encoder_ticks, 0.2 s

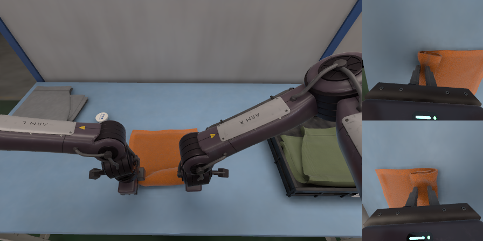R joints 96 11 -125 113 -58 -31 95, 417 -32 33, 41 2 -91, -91 -5 -41, 24. L joints 91 42 -119 121 -63 -22 77, 381 159 32, 16 1 -99, 99 4 16, 14. Torso joints 759. Base. Head 0 49. Camera 133 1 647, 66 0 -75, 0 -100 0
3139,2177,624,3331,1384,1690,3131,24,3087,2530,694,3424,1332,1796,2928,14,759,0,0,2048,2048,2603

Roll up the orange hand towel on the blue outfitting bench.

3150,2192,639,3285,1398,1825,3072,23,3087,2530,694,3424,1331,1796,2928,12,758,0,0,2048,2049,2603
